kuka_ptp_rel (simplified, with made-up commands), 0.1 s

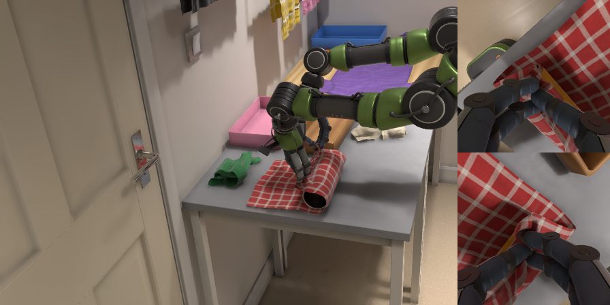R joints -10 33 50 28 -66 136, 636 -73 96, -24 -2 -97, -62 -77 17, 0, tips 0 -12 144, 12 -1 145, -12 -2 144. L joints -6 27 60 25 -69 145, 618 115 99, -27 -2 -96, 74 -64 -19, 0, tips 0 6 144, 12 -4 146, -12 2 144. Torso joints 759. Base. Camera 129 1275 849, 46 -76 -47, -88 -46 -11

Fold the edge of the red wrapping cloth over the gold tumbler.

R: PTP_REL {A1 -0.11, A2 -0.83, A3 0.60, A4 0.18, A5 1.82, A6 -0.91}
R: GRIP(0.1)
L: PTP_REL {A1 -0.14, A2 -0.97, A3 0.80, A4 -0.10, A5 2.06, A6 -0.87}
